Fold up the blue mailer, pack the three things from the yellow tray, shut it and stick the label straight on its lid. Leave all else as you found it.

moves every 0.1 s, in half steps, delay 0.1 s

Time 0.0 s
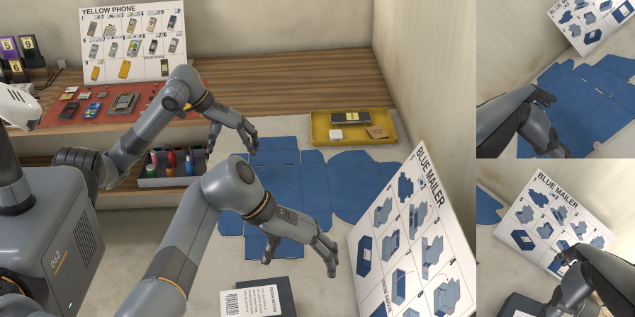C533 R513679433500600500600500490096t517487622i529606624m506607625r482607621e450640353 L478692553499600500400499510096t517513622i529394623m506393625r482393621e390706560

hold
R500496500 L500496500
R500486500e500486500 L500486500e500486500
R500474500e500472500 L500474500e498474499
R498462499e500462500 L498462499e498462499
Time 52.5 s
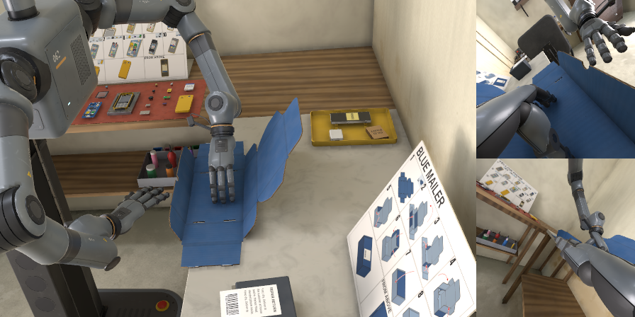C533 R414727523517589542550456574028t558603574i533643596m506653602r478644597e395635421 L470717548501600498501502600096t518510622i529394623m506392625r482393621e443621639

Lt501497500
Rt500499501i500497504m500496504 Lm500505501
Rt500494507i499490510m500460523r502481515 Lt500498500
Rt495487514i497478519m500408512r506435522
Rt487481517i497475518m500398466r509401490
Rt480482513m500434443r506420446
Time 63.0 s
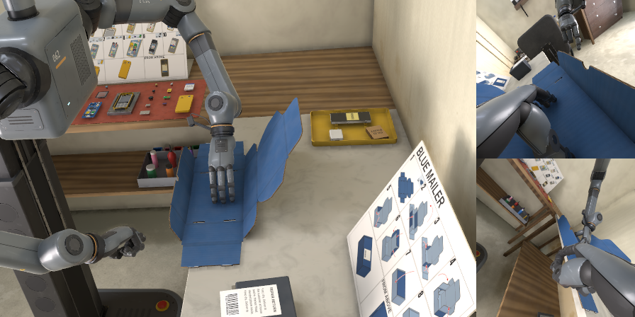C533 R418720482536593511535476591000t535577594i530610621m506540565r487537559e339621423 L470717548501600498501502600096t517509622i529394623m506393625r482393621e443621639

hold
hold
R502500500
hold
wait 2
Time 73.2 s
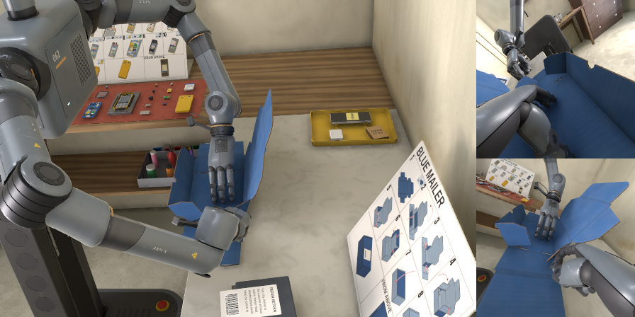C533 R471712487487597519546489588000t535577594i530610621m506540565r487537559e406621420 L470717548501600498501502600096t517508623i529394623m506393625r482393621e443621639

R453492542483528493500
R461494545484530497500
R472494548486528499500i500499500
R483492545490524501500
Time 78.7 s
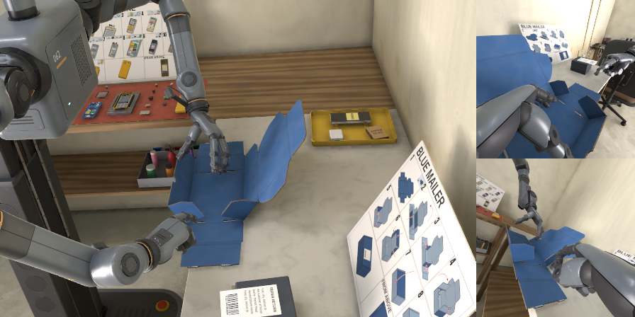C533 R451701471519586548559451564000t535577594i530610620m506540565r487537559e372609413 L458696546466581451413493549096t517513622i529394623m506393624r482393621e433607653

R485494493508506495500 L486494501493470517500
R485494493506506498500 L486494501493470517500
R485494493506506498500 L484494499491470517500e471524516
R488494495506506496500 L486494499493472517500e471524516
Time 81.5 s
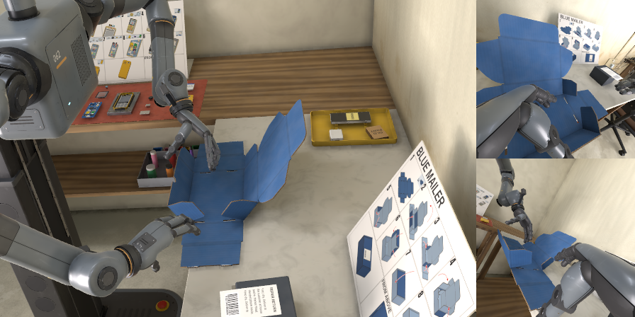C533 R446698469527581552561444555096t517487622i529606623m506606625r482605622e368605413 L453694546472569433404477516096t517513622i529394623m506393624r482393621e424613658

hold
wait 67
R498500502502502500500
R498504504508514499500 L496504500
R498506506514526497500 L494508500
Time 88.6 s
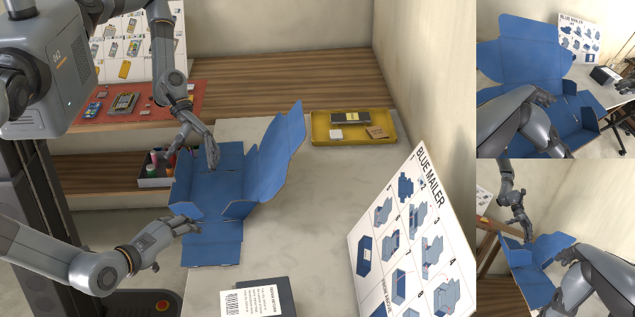C533 R445698469528580553562443553096t517487622i529606623m506607625r482607621e367606413 L453694546472569433404477517096t517513622i529394623m506393624r482393621e424614658

R498508506518530497500 L492510501500500498500
R498510506518532497500 L494510500
R498510506518532497500 L494510500
R499510508518532499500 L494508500500498498500
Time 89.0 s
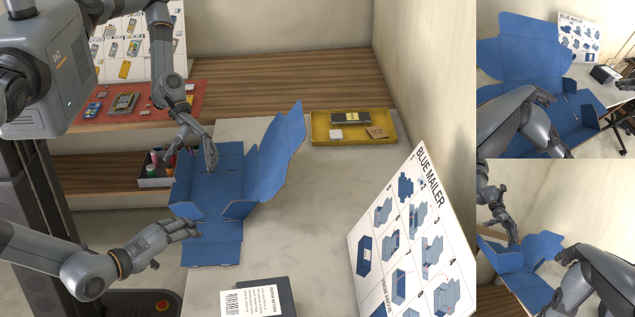C533 R446700471540573555570437533096t517487622i529606623m506607625r482607621e363611414 L451696546473569433404478517096t517513622i529394623m506393624r482393621e423616658

R501510508518530499500 L492508501
R499510508518530497500 L492508501500500498500
R499510508518532497500 L494510500
R499510508518532497500 L494510500500500498500e488516503
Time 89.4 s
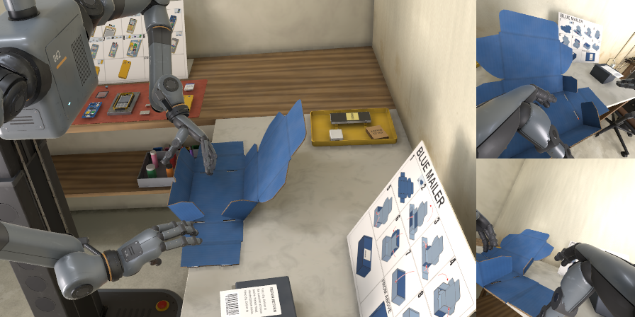C533 R446702472554565553573432507096t517487622i529606623m506607625r482607621e355619416 L450698546474570433403479516096t517513622i529394623m506393624r482393621e422618658

R499510508518532497500 L494510500e488516503
R499510508518530497500 L494510500502500498500e492514501
R498516506518528495500 L496512500
R498526504517526491500e482558531 L498518500500502498500
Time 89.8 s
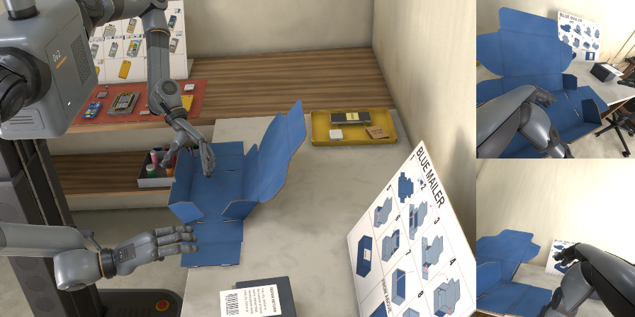C533 R446704474569555546569431477096t517487622i529606623m506607625r482607621e346633424 L448700546475570434403480516096t517513622i529394623m506393624r482393621e420622659

R498546498517522483500 L504528502498504498500e486530499
R500558494514514475500 L508536503498504500500e484534497
R512542497509506483500 L506532504e490528495
R532514502 L502526502500502500500
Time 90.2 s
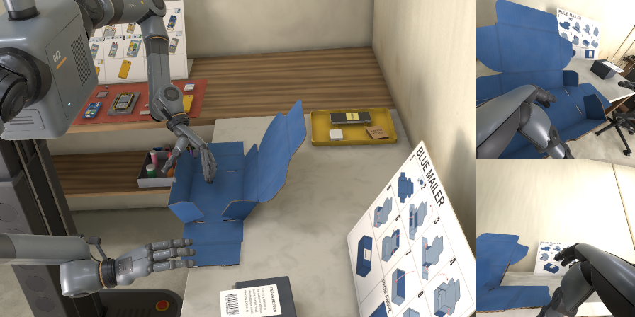C533 R446712473581541541557427462096t517487622i529606623m506607625r482607621e346645430 L449706546474570434404481518096t517513622i529394623m506393624r482393621e418626658

R542502499500500500500 L500524500498502500500
R540498499 L502522502498502500500
R524500498 L500514502500502500500
hold
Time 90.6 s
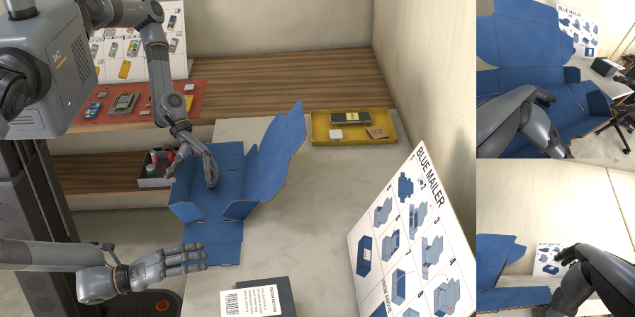C533 R454714473582538542554426460096t517487622i529606623m506607625r482607621e351651433 L449710547473570433404483520096t518514621i529394623m506393624r482394621e416631658

R502500500
Lt499498501
hold
hold
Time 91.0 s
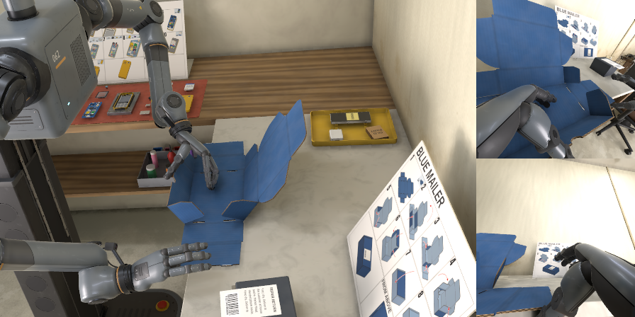C533 R455714473582539541555426460096t517487622i529606623m506607625r482607621e351651433 L449710547474570434404483521096t518514622i529394623m506393624r482394621e416631658

Lt498498500
hold
hold
Lt498497501
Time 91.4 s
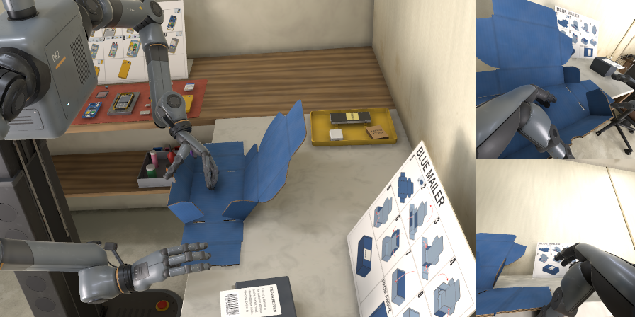C533 R455714473582539541555426460096t517487622i529606623m506607625r482607621e351651433 L449710547474570434404483521096t518514621i529394623m506393624r482393621e416631658

R502494498504498500500
R504480496512496499500 Lt497497501r500499501
R506466494518494497500 Lt497498500
R507460491522492496500 Lt497500499
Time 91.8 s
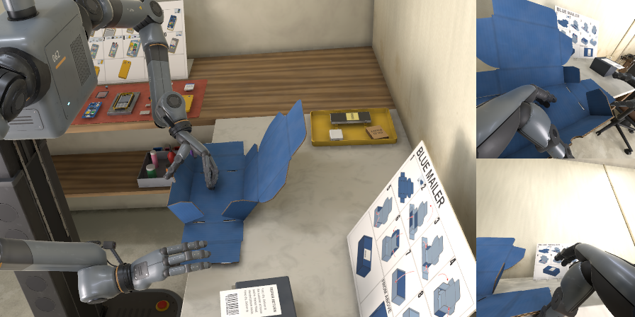C533 R455711473582536545555428457096t517487621i529606623m506607625r482607621e351650432 L449710547474570434404483521096t517514621i529394623m506393624r482393621e416631658

R510464493524492498500 L502512502t497501499
R516474499524488504500t500501501 L502512506498506504500t497501499
R522482502527484510500t500502501 L503512508496512504500t497502499r500499499
R525484506527482512500 L501512510496514504500t497501499r500498499
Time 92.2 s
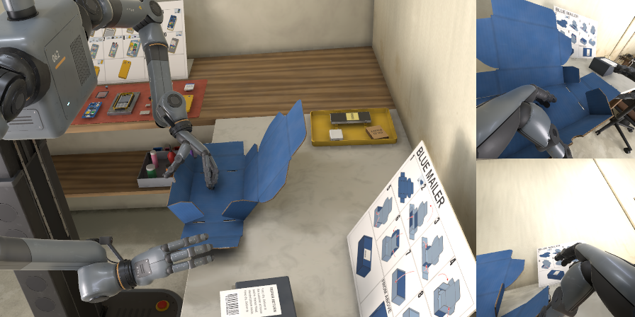C533 R457704472577527557559437450096t517485621i529606623m506607625r482607621e352645428 L449710547472570434404484523096t517517619i529394623m506393624r482393622e415631658

R523486506527482510500t500503501 L501512510496514504500
R520488504527484510500t500503501 L501512510496514504500t498499500
R523488508523484514500 L501512510496514504500t498499500
R527488516515480519500t501502501 L503512510496514504500r500501500
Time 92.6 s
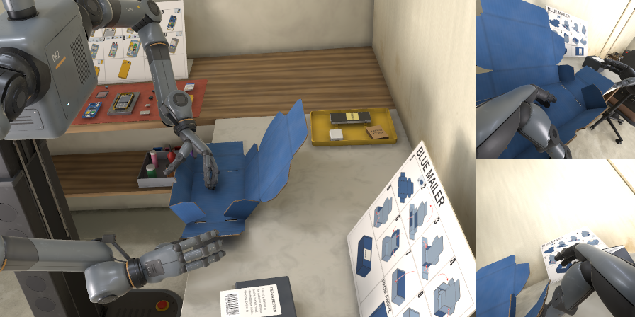C533 R461700474567520571570453447096t516487622i529606623m506607625r482607621e357643425 L449710549466569436407485533096t516519618i529394623m506393624r482391621e414631659

R532488522510480523500 L503512510496514506500
R534488525506480526500t502501500 L503510510496514506500t497499501
R534488527504478526500 L503510510498516506500r500502501
R534490527504478526500 L503510510498516506500t496498501
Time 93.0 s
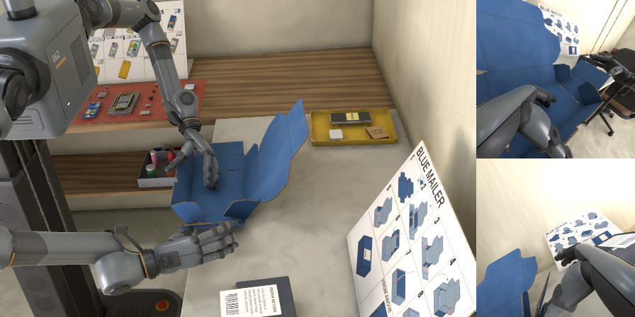C533 R467698479551525582585470456096t516487622i529606623m506607625r482607621e363638421 L449710550460567438410485542096t517521618i529394623m506393624r482391620e413631659

R536492525504480526500t502501501 L503510510498516506500t496496501r500503501
R538494523504480526500 L503510510498516506500
R542496523504482528500 L503510510498514506500t495497500r500503501
R548502520502484530500 L503512510498514506500r500504502
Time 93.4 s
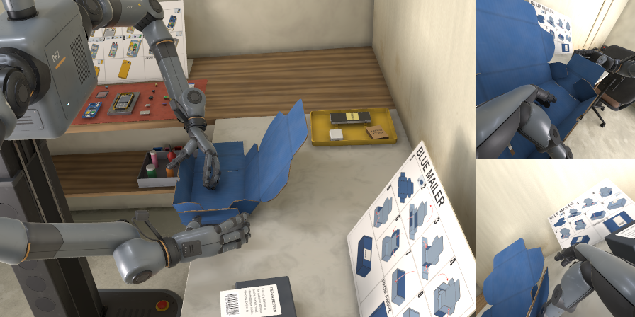C533 R473696485532530590595489470096t517488622i529606623m506607625r482607621e371633418 L450710552453566442415484551096t518520618i529394623m506393624r482391620e416629658

R550504520502484530500 L503512510498514506500
R552504520502484530500 L503512508498512506500t494496501
R554506520504484530500 L503512508498512506500t493496501r500505502
R554506520504484530500 L503512508498512506500t493496501
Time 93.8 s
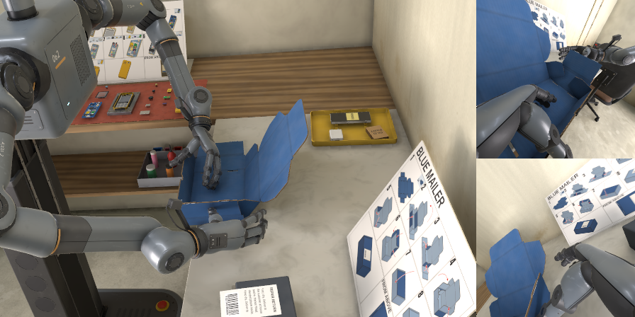C533 R483697489514532594598511482096t517487622i529606623m506607625r482607621e386630417 L450710553447565445420484558096t517520618i529394623m506393624r482391621e418629657

R546502523504482526500 L503512508499514508500
R528498528506478520500 L501512510499516508500r500505501
R513496533507474514500 L501512510501518508500t497498500
R507494536509472511500t501500500 L501512510501518508500t499499500
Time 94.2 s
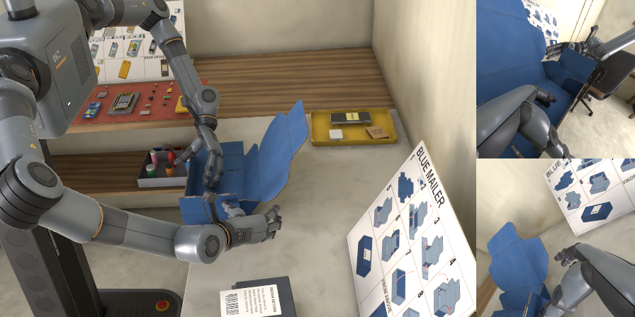C533 R490697495494529595596528497096t517487622i529606623m506607625r482607621e406621421 L451710554441564450426483566096t514517618i529394623m506393624r482393621e421628656

R496492532509478507500 L501512510501518508500
R478488524506494496500 L503512508501516508500
R463484517501508486500 L503512508503512508500
R455484511499516482500 L501512508503512508500
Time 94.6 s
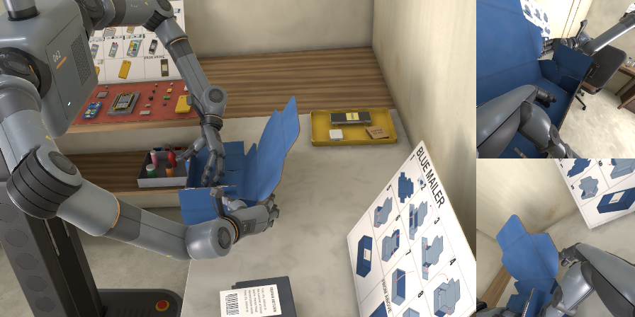C533 R487695501484525596596528509096t518488622i529606623m506607625r482607621e413619424 L452710556436563457434483573096t518520617i529394623m506393624r482393621e424628654

R455484513501518484500 L503512508503512508500
R455488517501522490500 Lt495497501r501506502
R457492517500524494500t500499500e407538485
R461494515500520498500e413540495 L500512506500504506500t494496501
